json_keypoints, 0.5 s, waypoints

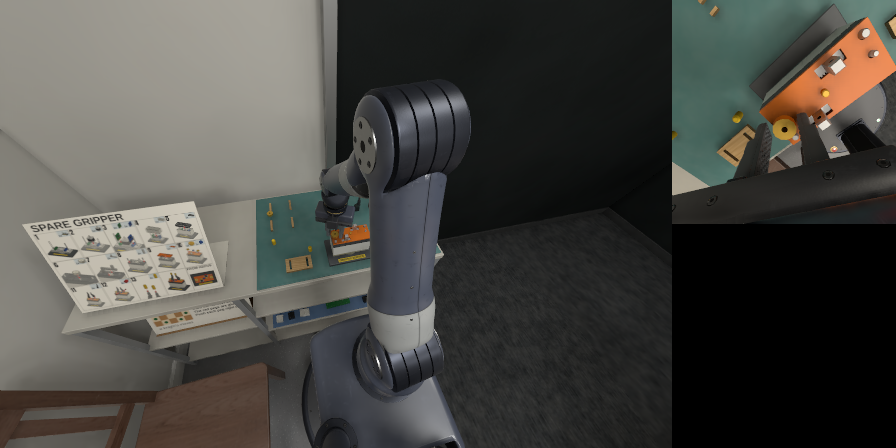R 437 50 131, 0 0 -100, -43 -90 0, 31. Base. Head -13 52. Camera 14 151 732, 60 -15 -79, -23 -97 1
{"arm": {"points": [437.0, 49.4, 251.3, 448.0, 72.8, 131.4, 426.1, 26.9, 131.2]}, "base": [0.0, 0.0, 0.000], "head": [-0.230, 0.906]}

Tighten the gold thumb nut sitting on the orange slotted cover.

{"arm": {"points": [436.8, 49.6, 251.9, 419.4, 68.5, 132.0, 453.6, 30.8, 131.9]}, "base": [0.1, 0.2, 0.000]}
